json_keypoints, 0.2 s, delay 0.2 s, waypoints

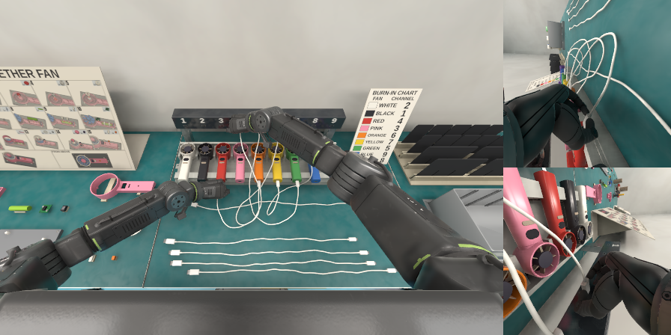R 675 46 142, 69 1 -73, -8 100 -6, 13, tips 14 21 90, 14 58 92, 5 37 62, -8 34 55, -18 33 50. L 473 116 43, 67 -6 -74, 9 100 0, 2, tips 15 -28 90, 15 -48 92, 5 -37 53, -8 -36 47, -18 -35 43. Base. Head 0 56. Camera 125 1 695, 56 0 -83, 0 -100 0
{"right": {"points": [593.1, 44.7, 229.3, 676.7, 29.7, 142.9, 674.1, 62.9, 141.0], "thumb": [14.2, 21.4, 90.3], "index": [14.2, 57.7, 91.7], "middle": [5.1, 36.8, 62.2], "ring": [-8.0, 33.5, 55.4], "little": [-17.8, 33.0, 49.8]}, "left": {"points": [393.6, 123.8, 132.1, 474.5, 127.4, 42.8, 472.4, 105.2, 42.8], "thumb": [15.2, -27.9, 90.4], "index": [15.2, -48.1, 92.0], "middle": [5.2, -37.5, 53.0], "ring": [-8.3, -35.8, 46.7], "little": [-18.4, -35.0, 43.2]}, "base": [0.0, 0.0, 0.000], "head": [0.000, 0.976]}

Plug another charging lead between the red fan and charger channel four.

{"right": {"points": [593.0, 42.9, 228.9, 676.8, 29.2, 142.4, 673.8, 63.3, 140.8], "thumb": [14.7, 20.6, 90.3], "index": [14.1, 57.7, 91.7], "middle": [5.1, 36.9, 61.4], "ring": [-8.0, 33.6, 55.5], "little": [-17.3, 33.1, 49.2]}, "left": {"points": [404.2, 122.3, 142.0, 474.9, 125.0, 44.6, 473.7, 104.7, 45.3], "thumb": [17.1, -43.9, 80.5], "index": [19.5, -31.1, 80.0], "middle": [5.2, -37.5, 52.9], "ring": [-8.4, -35.0, 47.1], "little": [-17.8, -34.2, 43.9]}, "base": [-0.1, 0.7, 0.000]}
